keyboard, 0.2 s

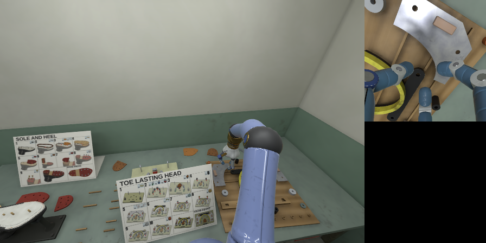R 271 697 583, 0 100 0, -5 0 100, 35, tips 0 -26 147, 22 13 146, -22 13 146. Base. Camera 809, 0 56 83, 100 0 0

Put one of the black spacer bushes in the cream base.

> d33 s33 e1
